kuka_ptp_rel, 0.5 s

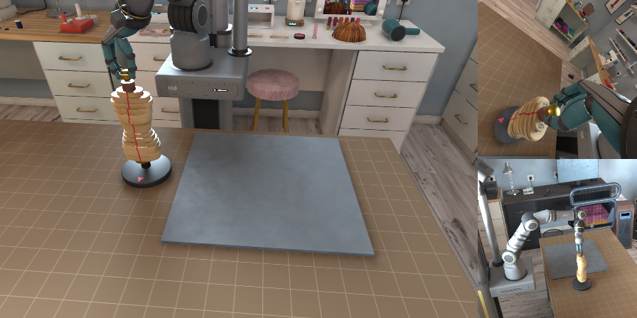R joints 20 28 33 80 -39 97 130, 482 -50 277, 4 9 -99, -42 -90 -10, 20, tips 12 23 104, 20 54 106, 5 56 105. Torso joints 516. Base. Camera 1105 236 549, -79 -5 -62, -7 100 1

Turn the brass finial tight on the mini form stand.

PTP_REL {A1 8.81, A2 -13.45, A3 4.48, A4 17.30, A5 -2.29, A6 -24.11, A7 -32.48}
GRIP(26.4)
SET_thumb({thumb_x -2.6, thumb_y -15.1, thumb_z 3.1})
SET_index({index_x 0.5, index_y 10.1, index_z 1.9})
SET_middle({middle_x 0.0, middle_y 8.9, middle_z 2.0})
